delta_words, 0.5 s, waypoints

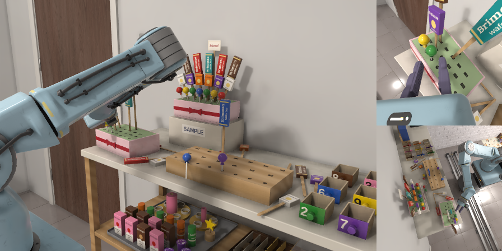R -269 253 1115, -3 43 90, 87 -43 24, 30. Base. Camera 391, 0 25 97, 100 -1 0

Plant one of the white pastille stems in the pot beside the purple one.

R right 50 near 40 tipnear 10 ccw 25 tipright 26 close 17 B500500500
